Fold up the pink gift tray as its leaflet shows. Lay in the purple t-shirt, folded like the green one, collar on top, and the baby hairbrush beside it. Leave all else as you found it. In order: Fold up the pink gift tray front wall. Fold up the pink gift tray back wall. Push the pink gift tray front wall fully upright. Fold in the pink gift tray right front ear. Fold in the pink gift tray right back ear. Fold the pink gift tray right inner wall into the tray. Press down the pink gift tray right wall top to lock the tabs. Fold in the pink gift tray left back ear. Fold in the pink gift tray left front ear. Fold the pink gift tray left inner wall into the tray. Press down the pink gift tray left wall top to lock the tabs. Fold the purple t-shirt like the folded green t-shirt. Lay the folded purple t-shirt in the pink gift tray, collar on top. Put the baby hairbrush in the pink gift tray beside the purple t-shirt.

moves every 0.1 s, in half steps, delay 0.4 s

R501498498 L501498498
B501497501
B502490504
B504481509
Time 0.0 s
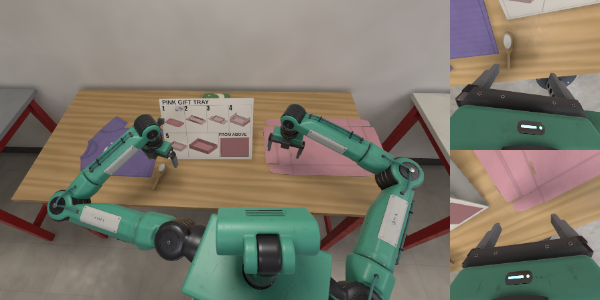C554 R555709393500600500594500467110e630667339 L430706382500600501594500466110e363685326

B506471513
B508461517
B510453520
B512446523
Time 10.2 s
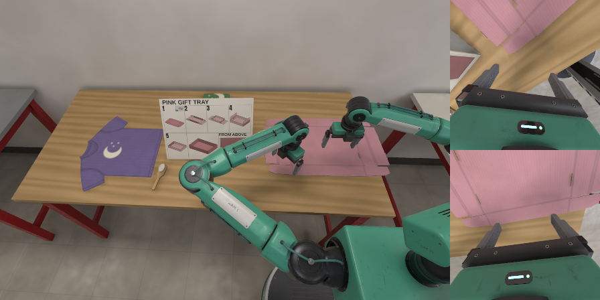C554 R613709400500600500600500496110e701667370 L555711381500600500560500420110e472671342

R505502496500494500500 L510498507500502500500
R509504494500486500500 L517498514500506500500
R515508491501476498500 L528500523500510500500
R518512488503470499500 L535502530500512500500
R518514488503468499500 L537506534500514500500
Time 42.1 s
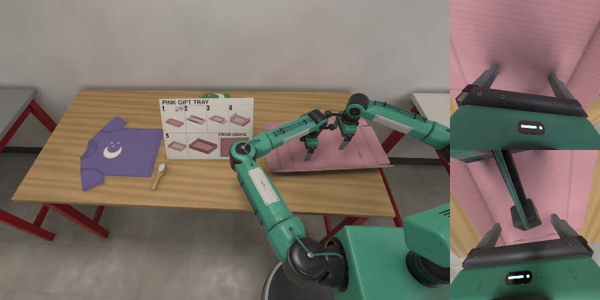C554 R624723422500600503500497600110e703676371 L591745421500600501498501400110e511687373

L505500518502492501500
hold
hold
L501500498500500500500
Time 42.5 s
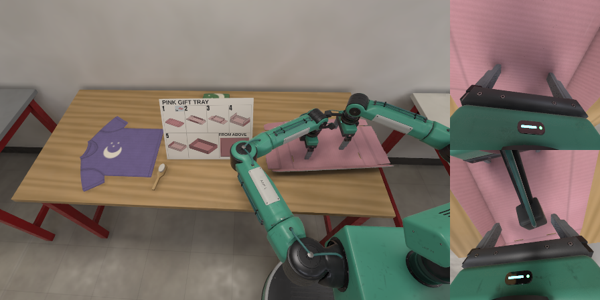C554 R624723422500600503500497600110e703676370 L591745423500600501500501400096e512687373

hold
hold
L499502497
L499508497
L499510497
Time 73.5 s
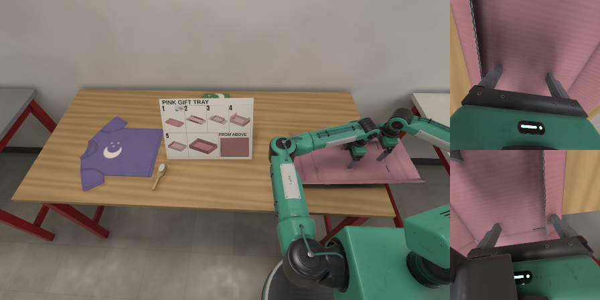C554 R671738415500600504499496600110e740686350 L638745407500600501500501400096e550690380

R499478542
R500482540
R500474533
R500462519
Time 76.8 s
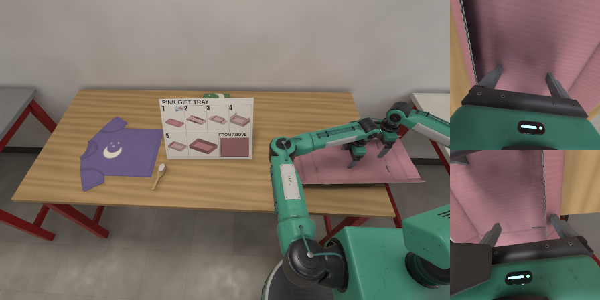C554 R671736416500600494500506600110e737684353 L638745407500600501500501400096e550691380

R499536480
R499534483
R499532483
hold
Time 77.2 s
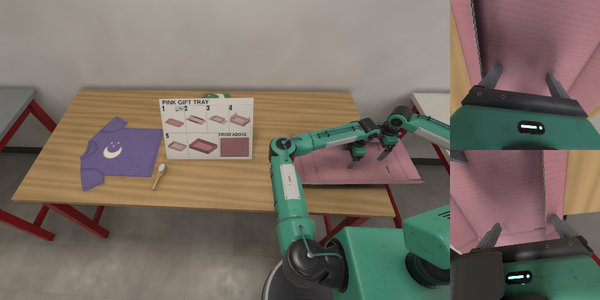C554 R671737414500600498500502600110e739685352 L638745407500600501500501400096e550691380

hold
hold
hold
hold
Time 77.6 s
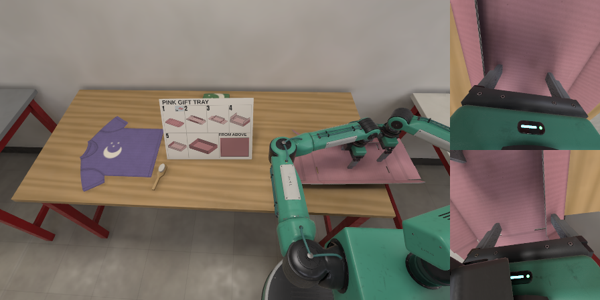C554 R671738414500600500500500600110e740685351 L638745407500600501500501400096e550691380

hold
R498510492488498500500
R498496499493498500500
R499484509
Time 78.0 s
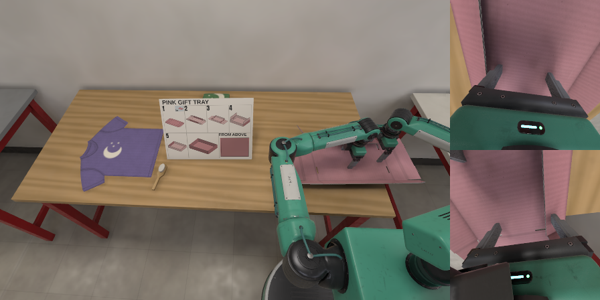C554 R671739413500600500500500600110e740686351 L638745407500600501499501400096e550691380

R500476519497498501500
R498474532502500501500
R498478539504500501500
R499482545
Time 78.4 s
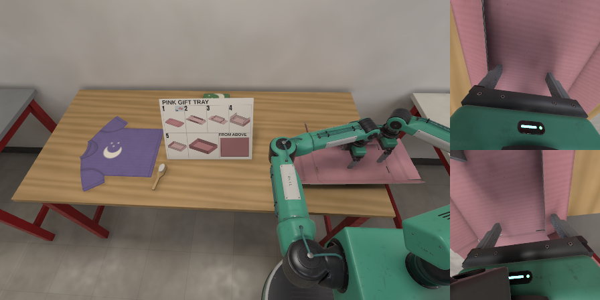C554 R671739413500600498500502600110e740686351 L638745407500600501499501400096e550691380

R500482543e473486523
R499472535e477482516
R500462522e482478512
R499464490
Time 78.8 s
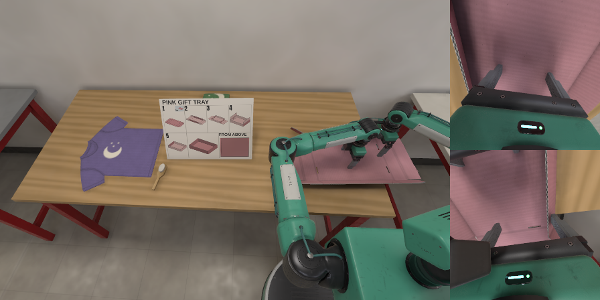C554 R671734419500600500500500600110e737684353 L638745407500600501499501400096e550691380

R502470461
R501482441504500501500
R500496438507500500500
R499500458
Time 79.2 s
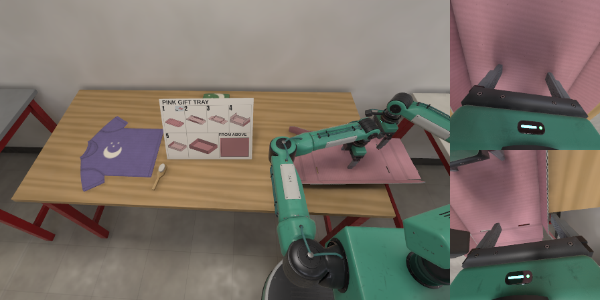C554 R670728426500600500499500600110e732680357 L638745407500600501499501400096e550691380

hold
R500502500500500500500
hold
hold
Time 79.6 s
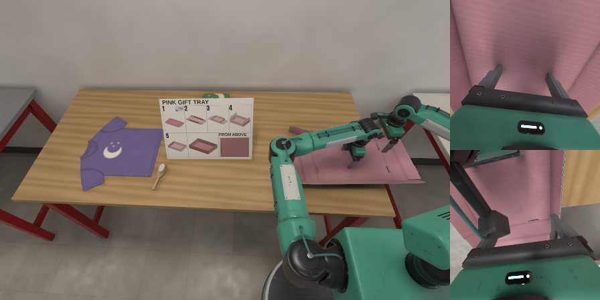C554 R671724416500600503500497600110e739679351 L638745407500600501500501400096e550691380

hold
R499500502
R499498494
R499498480
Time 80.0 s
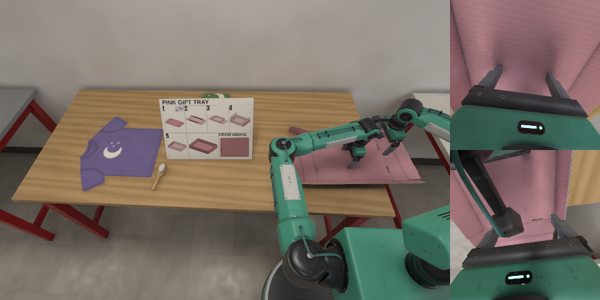C554 R671724414500600504499496600110e741679350 L638745407500600501500501400096e550691380

R501496462504500501500
R499494447507500500500
R500494438506500499500e533494469
R500496435506500499500e530492469
R499498432506500499500
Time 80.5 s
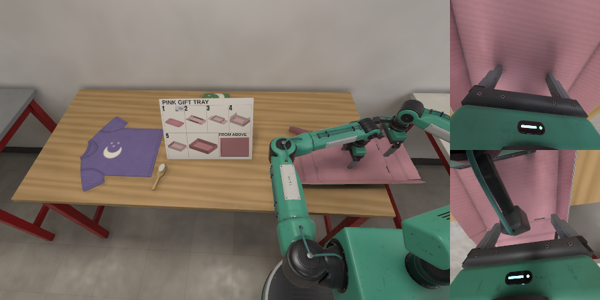C554 R671724411500600504500496600110e741679350 L638745407500600501500501400096e550691380

R499500432506500502500
R500502435507500500500
R499504437507500500500
R500514442509500501500
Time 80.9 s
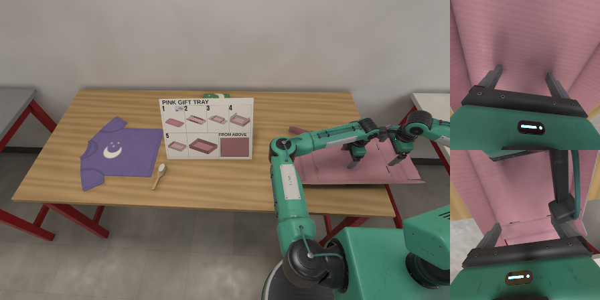C554 R671723397500600510500490600110e748678343 L638745407500600501500501400096e550691380

R500530452510500499500
R499540468507500500500
R498538484
R501528496500500500500
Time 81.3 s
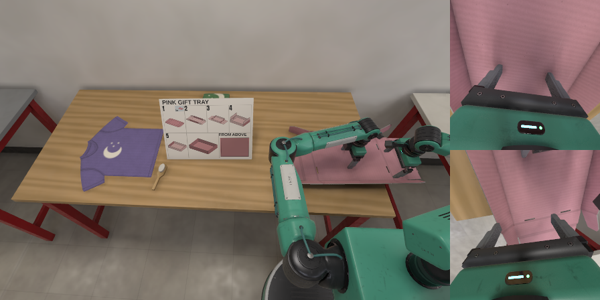C554 R671723383500599516500484599110e754679336 L638745407500600501500501400096e550691380

hold
hold
hold
R499500502
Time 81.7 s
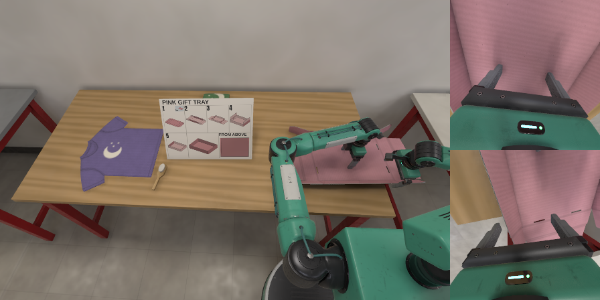C554 R671731378500598521500479598110e757682332 L638745407500600501500501400096e550691380

hold
R496502502
hold
R499500502
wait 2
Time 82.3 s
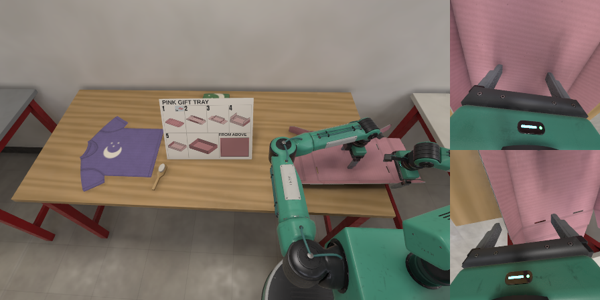C554 R671732378500598521500479598110e757683332 L638745407500600501500501400096e550691380

R500506514e497498505
R500512526e493496510
R500508533e492498512
R499500535
R499498538500500500500
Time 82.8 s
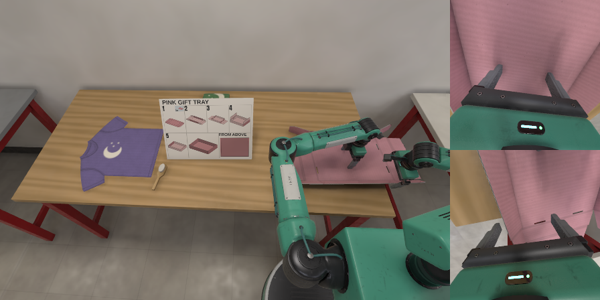C554 R671732378500598520500480598110e757683332 L638745407500600501500501400096e550691380

R499498538497500501500
R500496540493500500500
R499498542490500501500
R498502539490500501500
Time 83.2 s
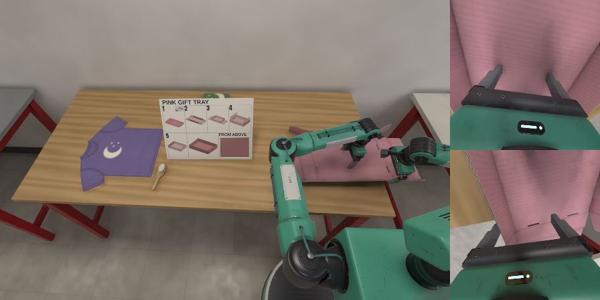C554 R671733385500598519500481598110e755682335 L638745407500600501500501400096e550691380

R499506535493500500500
R498508532494500501500
R498512532497502501500
R497514529497502501500
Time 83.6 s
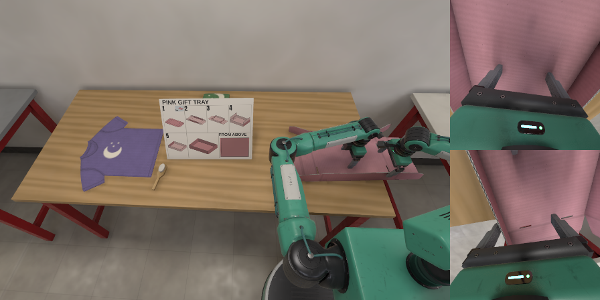C554 R671733392500599513499487599110e752683339 L639745408500600501500501400096e550691380

R498518525
R499520523500500500500 L498528496500498500500
R499520523
R500524522
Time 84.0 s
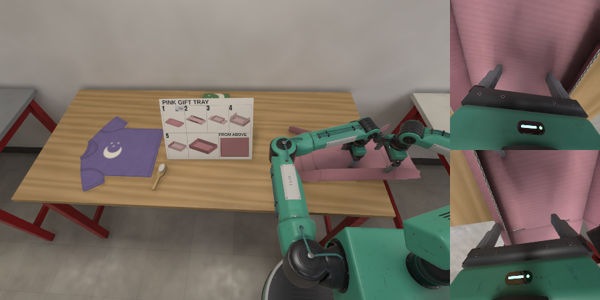C554 R671735398500600507499493600110e749684343 L639745408500600501501501400096e550691380

R500526519 L499530494
hold
hold
hold
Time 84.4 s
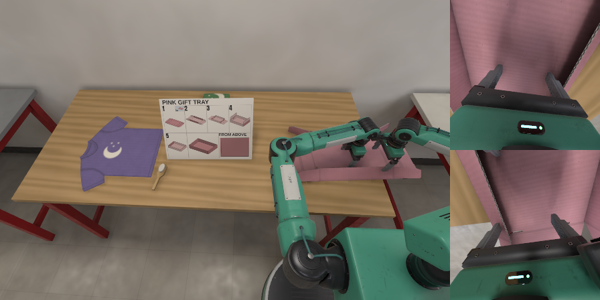C554 R671737400500600503498497600110e746685345 L639745408500600501502501400095e550691380

hold
hold
hold
L499532494
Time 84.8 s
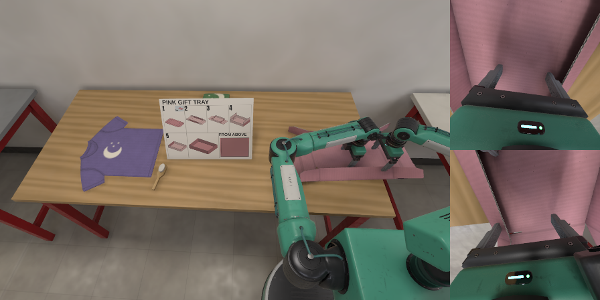C554 R671738401500600501498499600110e746685346 L639745408501600501502501400095e550691380

hold
hold
hold
hold
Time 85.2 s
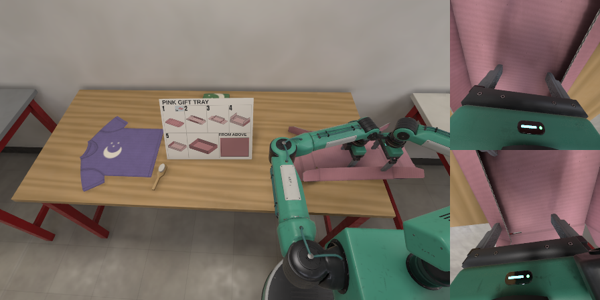C554 R671738401500600502498498600110e746685346 L639745408500600501502501400095e550691380

R500504512507502500500
R499492509
R499480497507500500500 L499530494
R500474481
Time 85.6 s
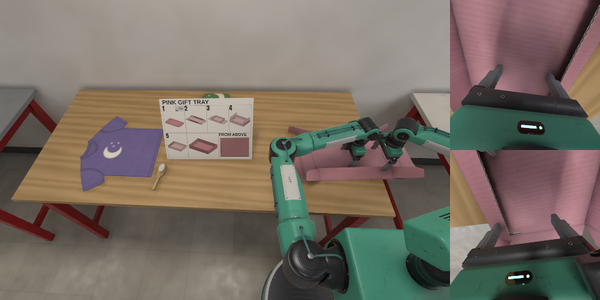C554 R671739402500600502498498600110e746686346 L639745408500600501502501400095e550691380

R504478464e520484480
R510486456
R520496448
R532506447
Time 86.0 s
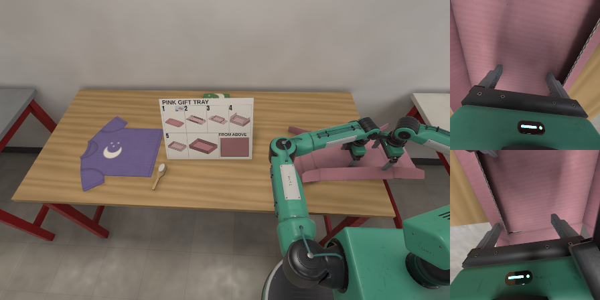C554 R671736401500600503498497600110e746685345 L639745408500600501502501400095e550691380

R553512456
R570514470
R580516481
R578516487
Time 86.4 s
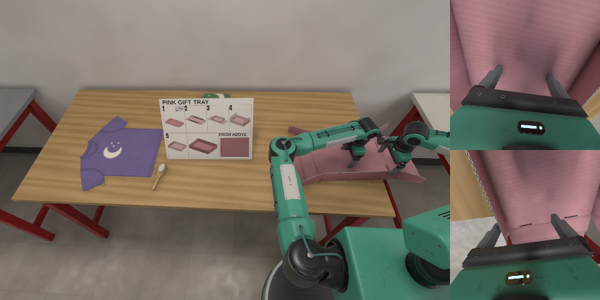C554 R674734391500600505499495600110e751683340 L639745408500600501502501400095e550691380

R565512492
R548506496
R524502499
R507500500
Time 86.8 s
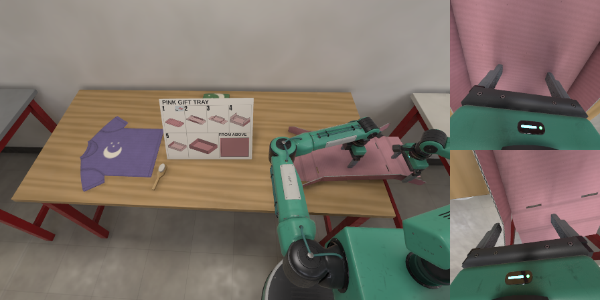C554 R687736386500600505499495600110e761684327 L639745408500600501502501400095e550691380

hold
hold
hold
R498500499
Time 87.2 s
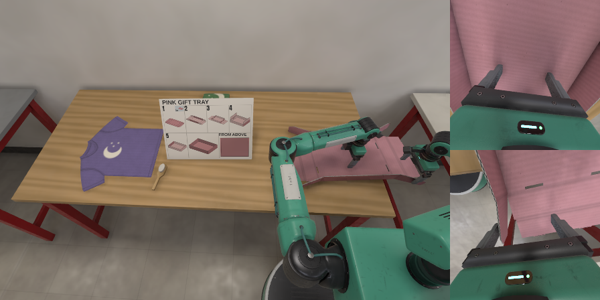C554 R697738385500600505498495600110e765685318 L639745408500600501502501400095e550691380

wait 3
R478494497e492494516
R453490495499502502500e484492532
R431486503e474490550
R420484512500500500500e462496566
R416482519e454494573
R420486524
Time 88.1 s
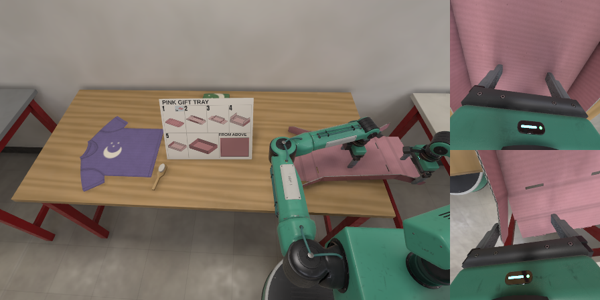C554 R696738385500600505499495600110e765685319 L639745408500600501502501400095e550691380

R441490535503500499500
R462492547504500501500
R481498547
R491506542
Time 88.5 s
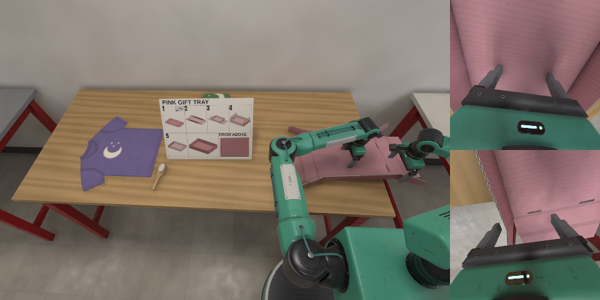C554 R680734386500600505499495600110e757683332 L639745408500600501502501400095e550691380

R497514537
R501520532
R501522527
R502522523
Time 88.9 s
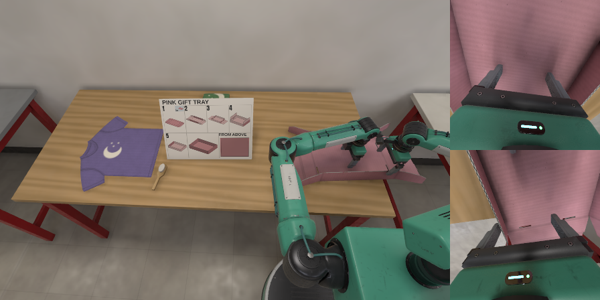C554 R671733395500600506499494600110e750683341 L639745408500600501502501400095e550691380

R500522519
R501526517
R501528517
R501530517
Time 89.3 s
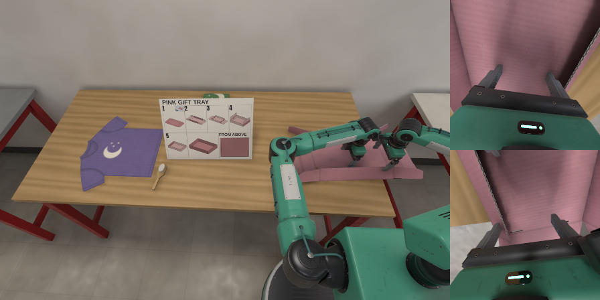C554 R671736401500600506499494600110e747684344 L639745408500600501502501400095e550691380

R502528516 L500532493
hold
hold
hold
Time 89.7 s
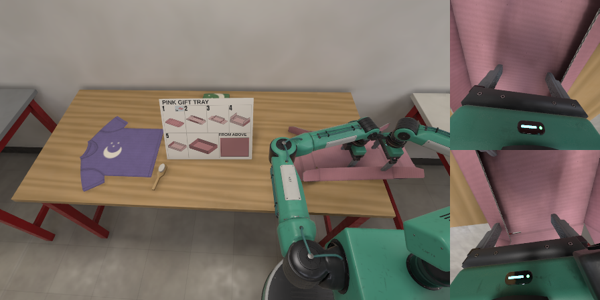C554 R671738402500600503498497600110e746685345 L639745408500600501502501400095e550691380

hold
hold
R501502506507502500500 L499530494
R500488500
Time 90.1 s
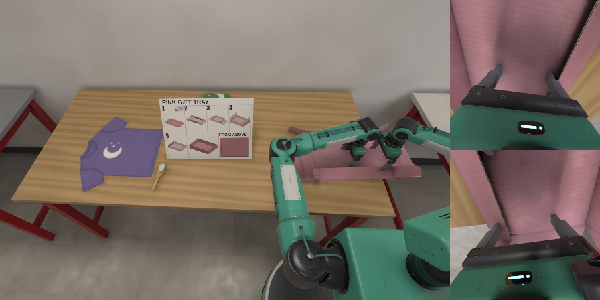C554 R671740402500600502498498600110e745686346 L639745408500600501502501400095e550691380

R500476488
R502468475
R504474462e522484478
R510482452e525486473
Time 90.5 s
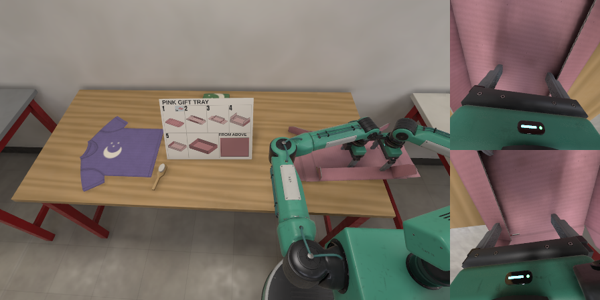C554 R671740402500600502499498600110e745686346 L639745408500600501502501400095e550691380

R521496447500500500500
R534506445
R554512454
R572514466
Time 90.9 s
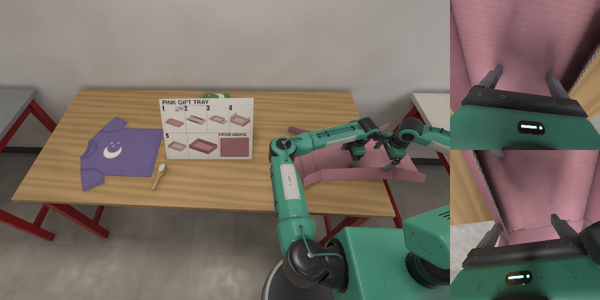C554 R671734398500600505499495600110e748683343 L639745408500600501502501400095e550691380

R580516474
R575516477
R558512485
R539508492
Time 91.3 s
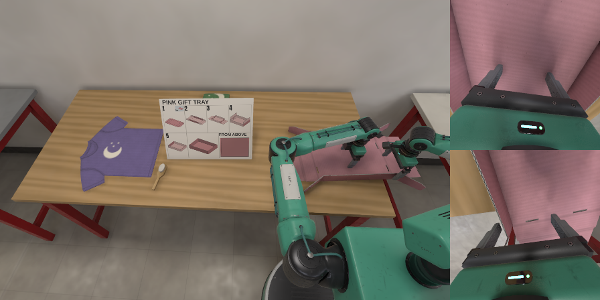C554 R678734387500600505499495600110e756683333 L639745408500600501502501400095e550691380

R518504498
R506502499
hold
hold
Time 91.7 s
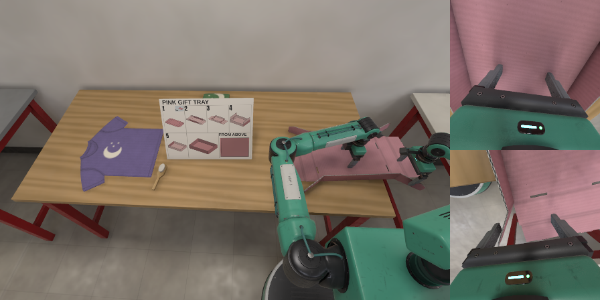C554 R694738383499600505499495600110e765685319 L639745408500600501502501400095e550691380

R502500523e492496516
R508502546e487494527
R509502559
R506500559
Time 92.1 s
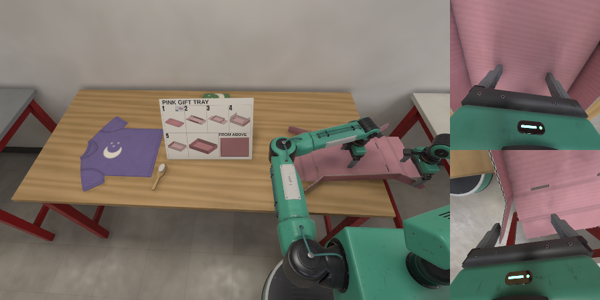C554 R696738382500600505499495600110e766685317 L639745408500600501502501400095e550691380

R496498560
R486500558
R474500555
R461498548
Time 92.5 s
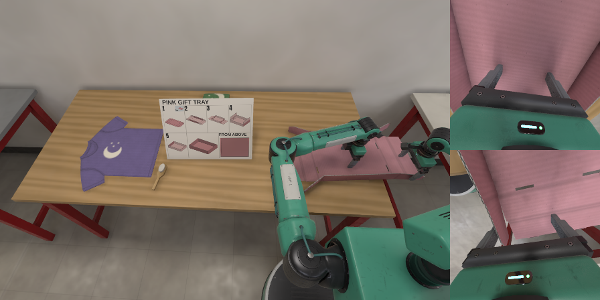C554 R698739391500600505499495600110e764684321 L639745408500600501502501400095e550691380

R449500538
R440500530
R441500516e464494543
R445500504
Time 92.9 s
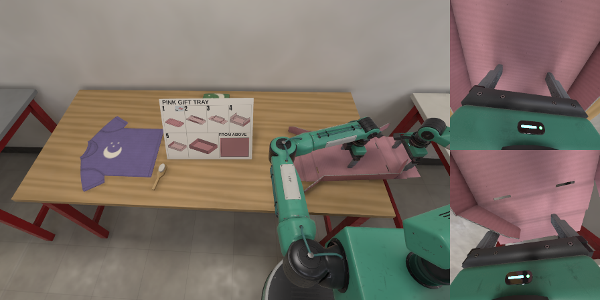C554 R694739403500600505499495600110e758685331 L639745408500600501502501400095e550691380

R449498493
R454500486
R462500482
R469500482
